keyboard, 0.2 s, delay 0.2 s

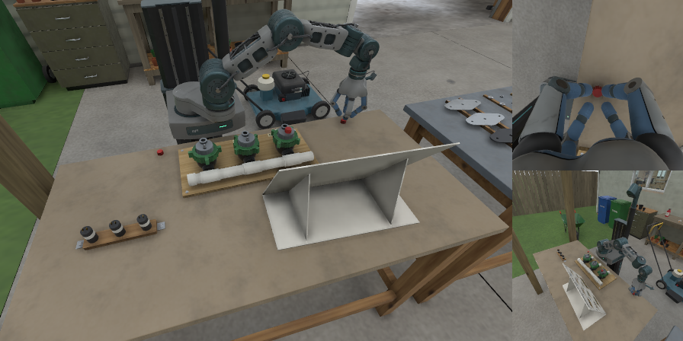R 360 603 906, 0 100 0, -25 0 -97, 29, tips 0 -26 156, 23 0 155, 0 23 155, -23 0 155. Base. Camera 647, -1 72 70, 100 1 0

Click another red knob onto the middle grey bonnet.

> f6 x12 index -1 0 0 ring 1 0 0
